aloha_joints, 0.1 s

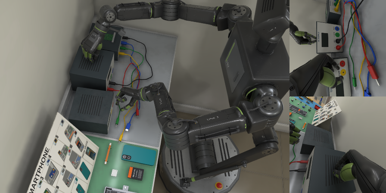R joints 69 31 -56 55 84 -62 -34, 655 -207 165, 4 4 -100, 68 73 6, 0, tips 16 37 124, 16 56 126, 7 44 74, -10 40 66, -21 39 60. L joints 80 13 -115 96 14 -63 48, 531 -8 72, 57 37 -73, -56 83 -2, 11, tips 15 -28 124, 16 -65 125, 6 -44 74, -10 -40 66, -21 -39 59. Torso joints 460. Base. Camera 562 750 1345, -10 -53 -84, -100 5 8
[1.391, 0.233, -2.010, 1.681, 0.243, -1.101, 0.830, 0.12, 0.015, -0.028, 0.124, 0.016, -0.065, 0.125, 0.006, -0.044, 0.074, -0.010, -0.040, 0.066, -0.021, -0.039, 0.059, 1.199, 0.544, -0.981, 0.967, 1.462, -1.088, -0.600, 0.00, 0.016, 0.037, 0.124, 0.016, 0.056, 0.126, 0.007, 0.044, 0.074, -0.010, 0.040, 0.066, -0.021, 0.039, 0.060, 0.460, 0.000, 0.000, 0.000]

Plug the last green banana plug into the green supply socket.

[1.339, 0.232, -2.006, 1.641, 0.215, -1.180, 0.880, 0.12, 0.015, -0.028, 0.124, 0.015, -0.066, 0.125, 0.006, -0.044, 0.074, -0.010, -0.040, 0.066, -0.021, -0.039, 0.059, 1.170, 0.532, -0.984, 0.944, 1.463, -1.063, -0.625, 0.00, 0.016, 0.040, 0.124, 0.016, 0.056, 0.126, 0.007, 0.044, 0.074, -0.010, 0.040, 0.066, -0.021, 0.039, 0.059, 0.459, 0.000, 0.000, 0.000]
